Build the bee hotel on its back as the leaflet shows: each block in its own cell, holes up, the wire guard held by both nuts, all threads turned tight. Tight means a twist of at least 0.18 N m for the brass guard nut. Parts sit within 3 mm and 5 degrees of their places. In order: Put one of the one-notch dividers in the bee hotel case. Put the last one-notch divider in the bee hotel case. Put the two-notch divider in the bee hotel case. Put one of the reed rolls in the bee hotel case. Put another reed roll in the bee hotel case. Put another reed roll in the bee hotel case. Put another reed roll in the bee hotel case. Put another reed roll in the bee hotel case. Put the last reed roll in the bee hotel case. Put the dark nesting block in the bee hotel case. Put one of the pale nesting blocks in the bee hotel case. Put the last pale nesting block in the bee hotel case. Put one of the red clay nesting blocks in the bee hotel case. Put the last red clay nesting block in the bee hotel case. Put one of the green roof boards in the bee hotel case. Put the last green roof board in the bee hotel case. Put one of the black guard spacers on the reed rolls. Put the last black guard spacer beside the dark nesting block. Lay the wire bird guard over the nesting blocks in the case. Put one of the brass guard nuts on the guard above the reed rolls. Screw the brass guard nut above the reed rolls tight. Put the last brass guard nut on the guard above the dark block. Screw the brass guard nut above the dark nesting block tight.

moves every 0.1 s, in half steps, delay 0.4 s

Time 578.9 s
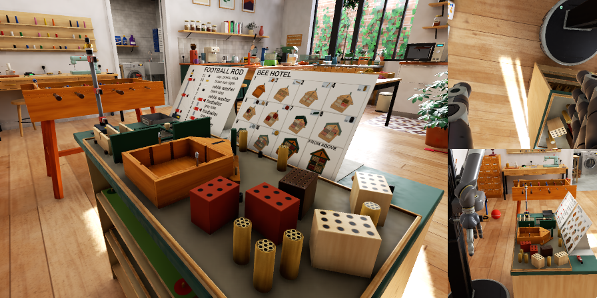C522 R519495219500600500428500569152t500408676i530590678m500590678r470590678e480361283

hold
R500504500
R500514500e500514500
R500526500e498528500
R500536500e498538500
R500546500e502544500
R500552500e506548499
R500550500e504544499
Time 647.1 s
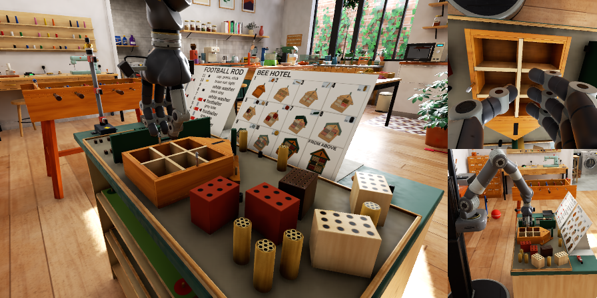C522 R469541388493599507435490575013t500481676i530517678m500517678r470517678e474400316

Rt500466508i500552505m500534507r500548506
Rt500447505i500583492m500557503r500581494
Rt500441498i500585477m500559497r500586478
Rt500455493i500557476m500542493r500553480
hold
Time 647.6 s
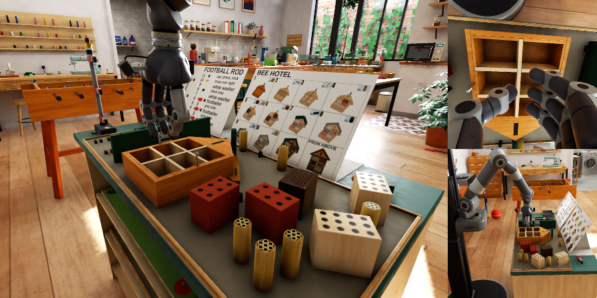C522 R469541388493599507435490575018t500479677i530521679m500520679r470520679e474400316

Rt500487495i500512491r500514489
Rt500493497
Rt500501498m500497499
R505494503t500510499m500488500
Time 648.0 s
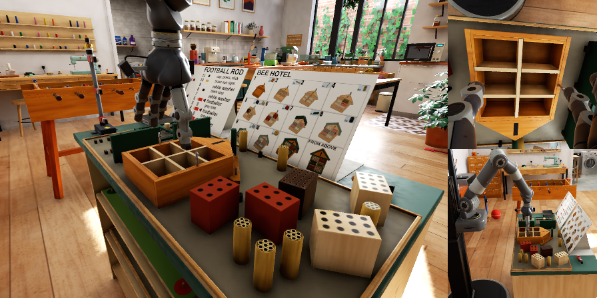C522 R469541388493599507435490575140t500420681i530613666m500583681r470611668e474400316

R512488510t500511500
R524488523t500510500m500489500
R534492533t500508500m500489500
R543494542t500507499m500489499
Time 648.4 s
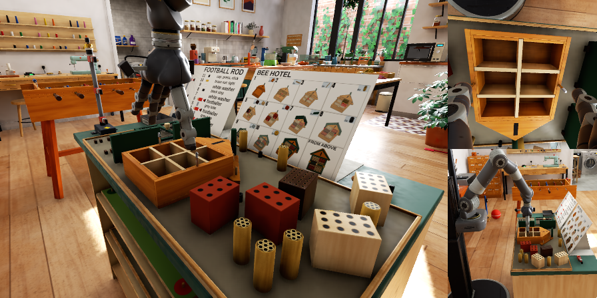C522 R469541388493599507435490575152t500409676i530624658m500589678r470623658e474400316

R548496549500500498500t500506499m500489499
R551498551t500506500m500489500
R551498553498500498500t500507500m500487500
R553498550t500508500m500487500e523536529
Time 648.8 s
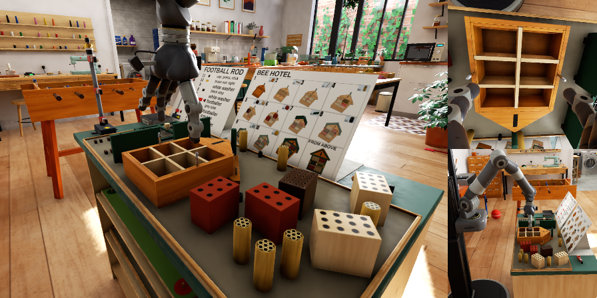C522 R474539393492599507435490575128t500422677i530623658m500574679r470624657e476402317

R551500551499500496500t500509500m500488500e520536527
R553500550t500509500m500488500
R551500553t500509500m500488500
R553500552500500498500t500510500m500488500
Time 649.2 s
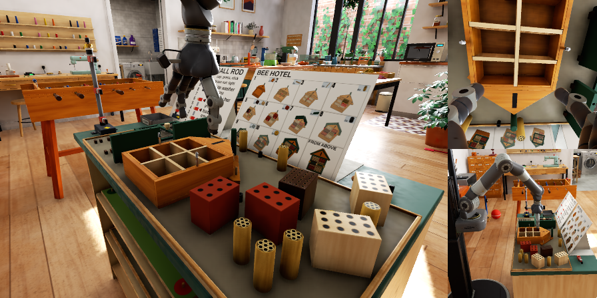C522 R485538404493600506435491575107t500429676i530623658m500560678r470624657e480409323

R551500551499500496500t500510500m500488500
R551502551t500510500m500489500
R551506551500500498500t500511500m500495500
R551512551500500498500t500511500m500496500
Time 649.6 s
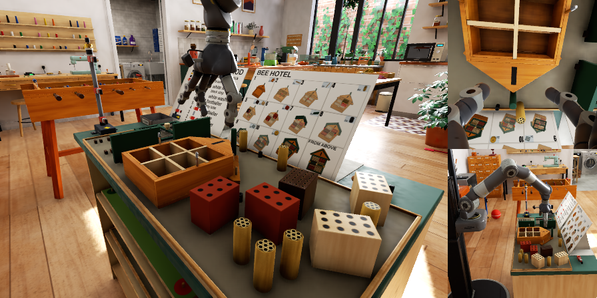C522 R496538416494600505435493575083t500439676i530623658m500545678r470624657e485418329

R548518547t500512499
R538524538499500496500t500512499
R529530530t500504500
R517528518t500505499i500500499m500490498r500498502
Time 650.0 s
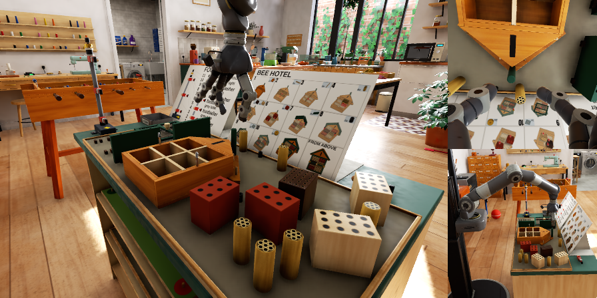C522 R508539427495600504434494575059t500450676i530623658m500532678r470624657e486428339

R507522507t500503500i500501499m500499500r500501500
R502510502t500505500i500502498m500501500
Rm500505501
Rt500502500i500503497m500497500r500499501
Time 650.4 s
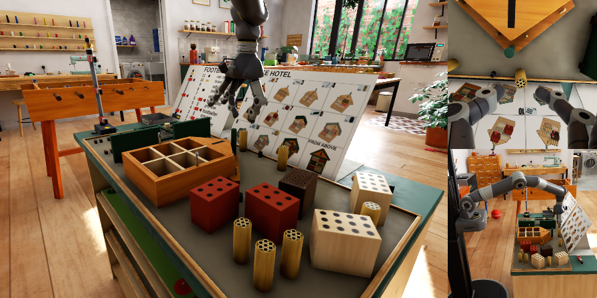C522 R517544436497600503434496575045t500462676i530623658m500530678r470624657e486441348

Rt500507498i500499500m500487496r500497503
R500502500t500502500i500503497m500498500r500501499
R500510498t500502501m500503501
R500520498t500501500m500501501r500502498
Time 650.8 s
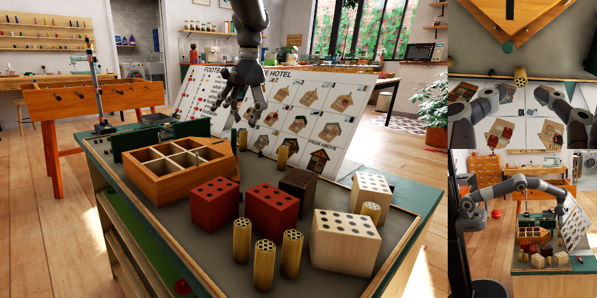C522 R518547437497600503434496575040t500466676i530621660m500529678r470624657e487443349

R498532498t500505499i500502499m500492498r500497503
R498540500t500501500i500505496m500502500r500500499
R500534500m500505501r500501499
R500524500t500499501
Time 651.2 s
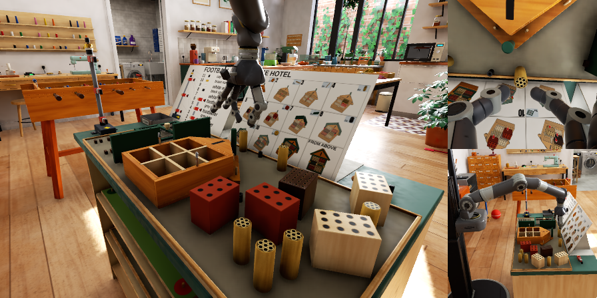C522 R518548437497600503434496575032t500469675i530619662m500524677r470624658e487443349

R500512500
hold
hold
Rt500504500m500497500
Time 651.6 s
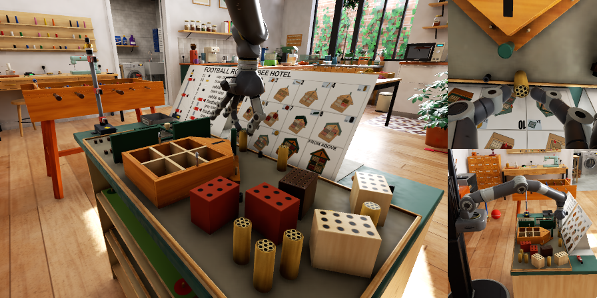C522 R517556437497600503434496575030t500471675i530623658m500524677r470623658e487447350

Rt500505500m500496500
Rt500505500
Rt500504500m500496500
Rt500505499i500499501m500493498r500498502
Rt500502500i500500499m500498500r500499500
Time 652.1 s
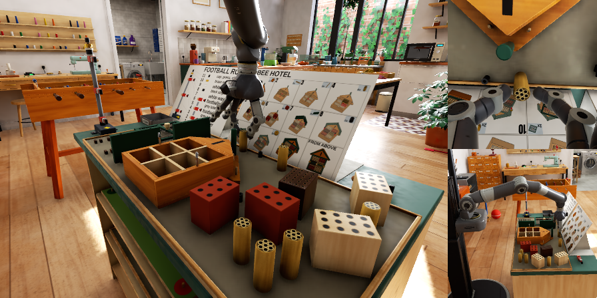C522 R517557437497600503434496575031t500472676i530624657m500526678r470625657e488448350

Rt500504499i500499501m500495499r500498501
Rt500508497i500495504m500488496r500494505
R500498500t500510496i500493506m500485494r500493506
R500488500t500508497i500493506m500487495r500492506
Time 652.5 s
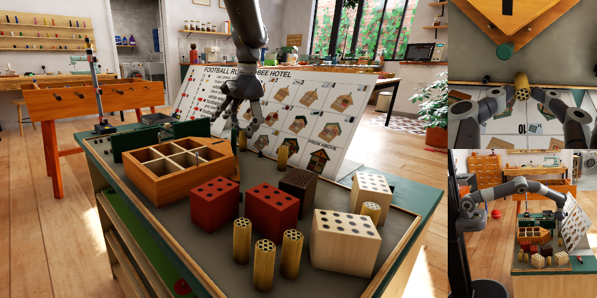C522 R517557437497600503434496575023t500476676i530624657m500522677r470624657e488448350

R500476500i500492506m500488497r500492506
R500472498i500492506m500489497r500492505
R500474498i500492506r500492505
R500484500t500507498i500492505m500489496r500492505
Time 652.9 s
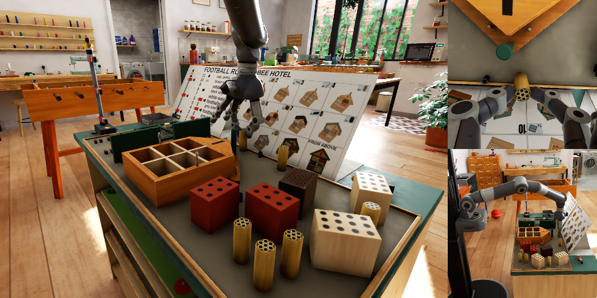C522 R517557437497600503434496575021t500477675i530619662m500521677r470618662e488448350

Rt500506499m500490497r500492505
Rm500491497r500492505
Ri500495503m500492497r500492504
R500498500t500505499i500494503m500493498r500493503
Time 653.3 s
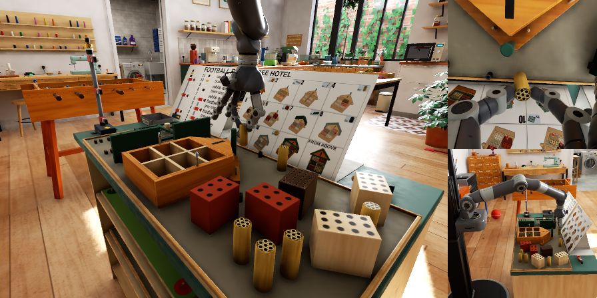C522 R517551437497600503434496575021t500477675i530610669m500521678r470608669e487445349

R498484498t500504498i500496502m500494498r500498501
R497464496t500503499i500500499m500495499r500503499e502482489
R493440491i500504498m500496499r500507497
R487424482t500503499i500506497r500508496
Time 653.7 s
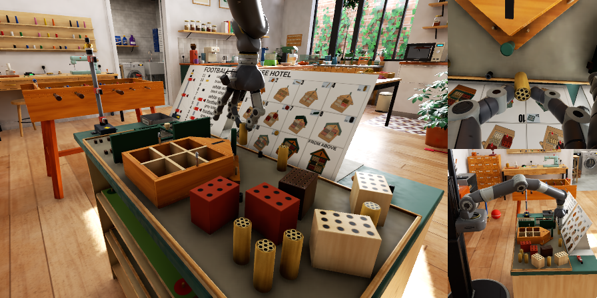C522 R517551437497600503434496575021t500477676i530603673m500521678r470599674e487445349

R472420466500500502500i500506497r500507496
R457432448500500502500i500504497r500505497
R447452435i500503497r500504497
R440472428500502502500
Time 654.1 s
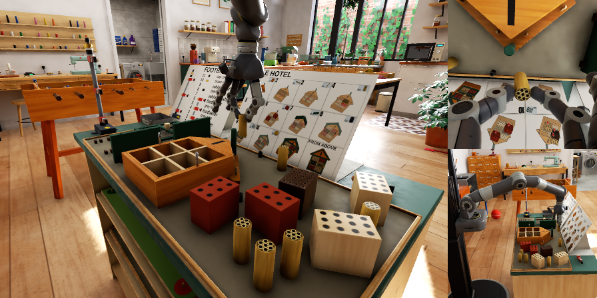C522 R516541435497600504434496575022t500477676i530603672m500522678r470602673e487440347

R437490423i500503498r500503498
R435498421
R435500423500500502500e481448442
R435500423
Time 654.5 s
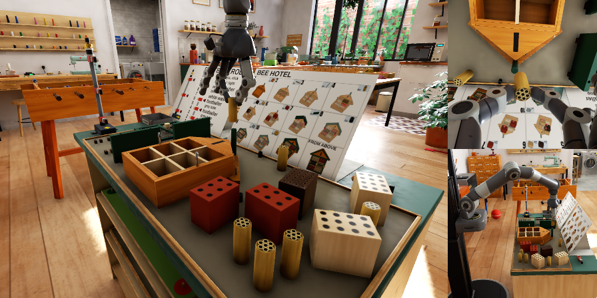C522 R506528423497600505435495575022t500477676i530608669m500522678r470608669e484421335

R437508423501500504500
R438516427
R445534436
R457548448
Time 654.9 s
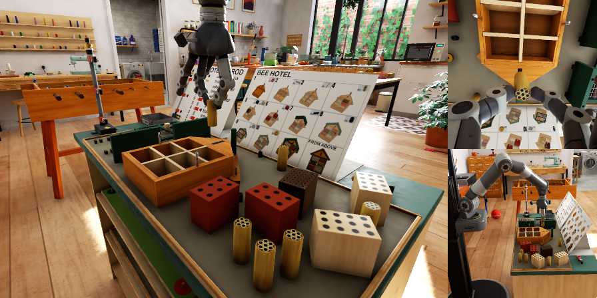C522 R494528408497600506435494576022t500477676i530610668m500522678r470610668e479407322

R477548471
R492538489
R498520498
R500506500500502500500
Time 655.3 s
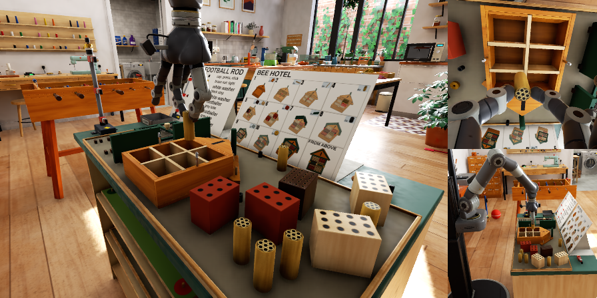C522 R479533391496600506435492576022t500477676i530610668m500522678r470611668e473399313

R500500500
hold
hold
R500500500
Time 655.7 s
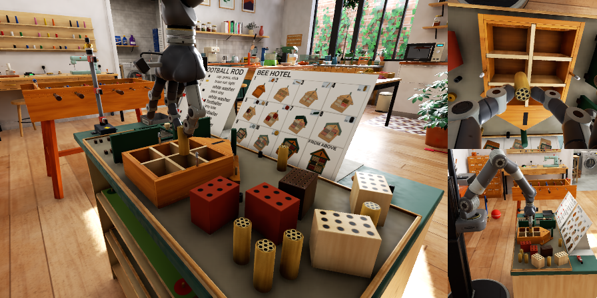C522 R477540388495600506435492576022t500477676i530610668m500522678r470611668e474400315

R500504500
R500512500
R500516500
R500510500
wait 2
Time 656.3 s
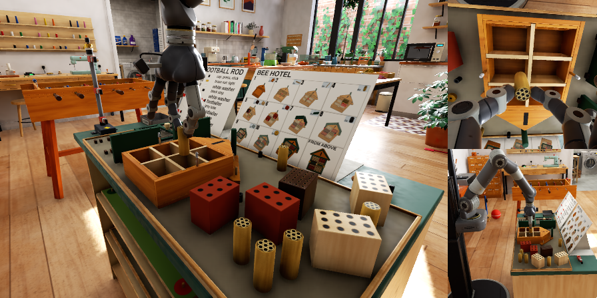C522 R477540388496600506436492576022t500477676i530610668m500522678r470611668e474401315

R500508500
R500518500
R500526502
R501530504
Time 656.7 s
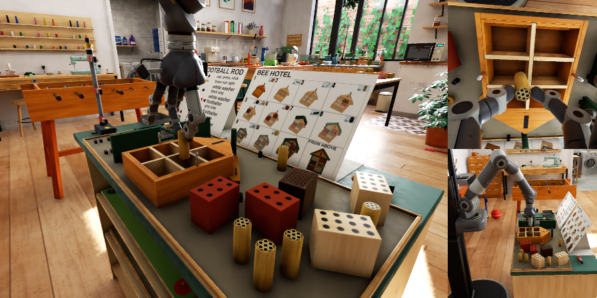C522 R477543388495600506436492576022t500477676i530610668m500522678r470611668e475402316

R500534502
R500534502
R500526502
R502518502500500500500t500502500i500501500m500497499
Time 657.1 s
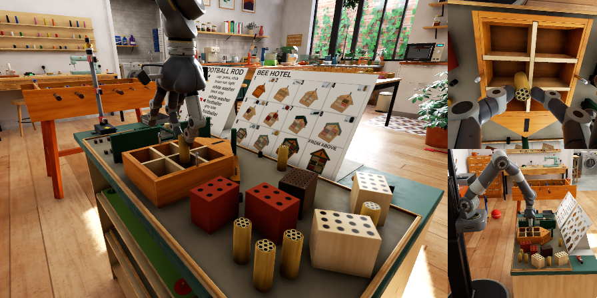C522 R477546388495600506436492576022t500477676i530610668m500522678r470611668e476404318

R500510500t500501500i500501500m500499500
Rt500499500i500499500m500501500
Rt500498500i500499500m500502500
Rt500496500m500503500
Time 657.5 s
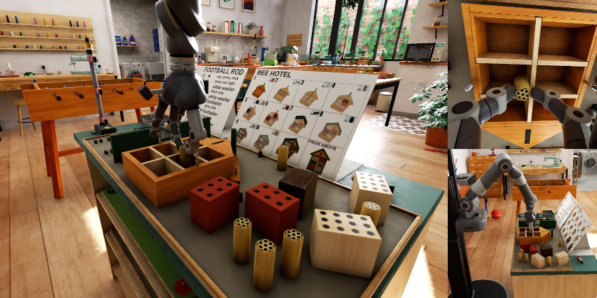C522 R477553389495600506436492576022t500477676i530610668m500522678r470611668e479407323

Rm500503500
Rt500497500i500504497r500504497
Ri500509494r500509494
Ri500509494r500511492
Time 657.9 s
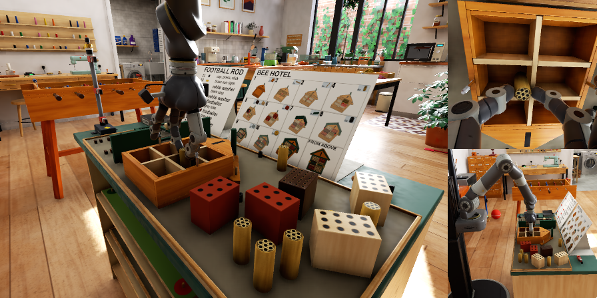C522 R477555389495600506436492576025t500475676i530610668m500523678r470611668e479408323

Ri500508494r500509493
Ri500506495
Rr500503497
Rr500502498
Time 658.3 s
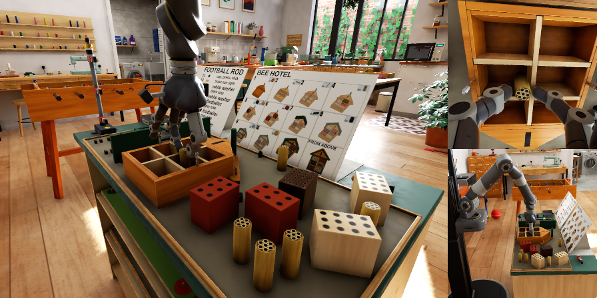C522 R477555389495600506436492576031t500472676i530614665m500526678r470614665e479408323

R500496500t500497500i500502499m500503500
R502484502t500496500m500504500
R508470501
R531460505
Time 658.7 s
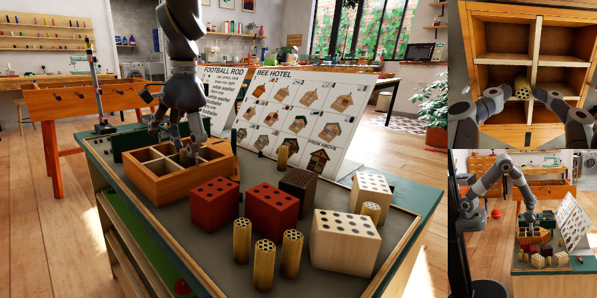C522 R477555389495600506436492576031t500472676i530623658m500526678r470623658e479408323

R558458511498498500500i500502498
R581472515
R592486518498498500500
R596494519
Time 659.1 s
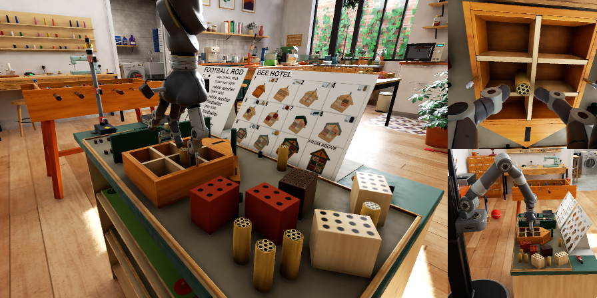C522 R478552389495600506436493576037t500469676i530624658m500529678r470624657e478406321

R598498519500498498500e538538500
R598502517e539542502
R596502517500500498500e533542507
R596500517500498498500
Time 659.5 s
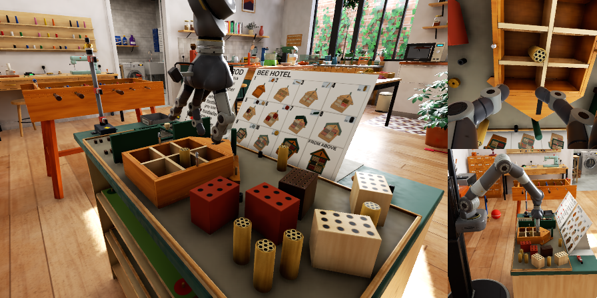C522 R492545392495600505435493576039t500468676i530623658m500530678r470624657e483409318

R596500519500498498500
R592506518
R581510515499498496500
R560512511
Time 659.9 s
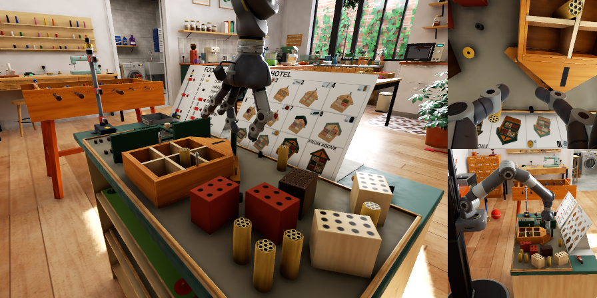C522 R517544397496600504434494575039t500468676i530623658m500530678r470624657e492418318

R537512506500500498500
R517508503
hold
hold
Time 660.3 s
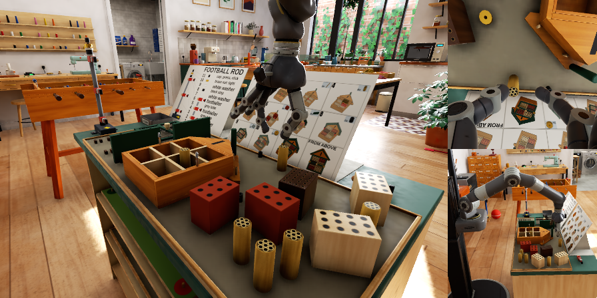C522 R537545401496600503433495574039t500468676i530623658m500530678r470624657e498429322

hold
R500510500t500502499i500502498m500498499
R500522500t500505498i500500499m500494498r500499501
R498534500t500501500i500502498m500499500r500501500
